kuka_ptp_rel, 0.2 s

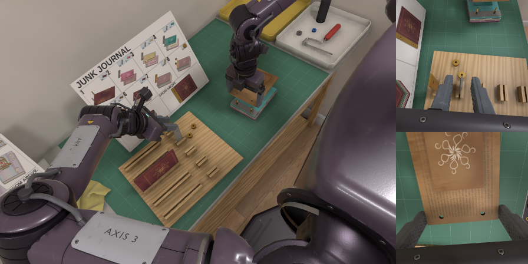R joints 94 47 -124 104 -59 -4 -126, 436 -234 94, 0 1 -100, -100 -1 0, 105. L joints 90 27 -121 78 -28 33 -125, 541 16 150, -10 -64 -77, -99 15 0, 26. Torso joints 824. Base. Camera 118 250 831, 41 -33 -85, -77 -63 -13

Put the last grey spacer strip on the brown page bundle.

R: PTP_REL {A1 -0.18, A2 -0.07, A3 -0.05, A4 -0.19, A5 0.17, A6 -0.05, A7 -0.11}
R: GRIP(90.0)
L: PTP_REL {A1 -0.28, A2 -0.15, A3 -0.08, A4 -0.33, A5 0.15, A6 0.03, A7 -0.14}
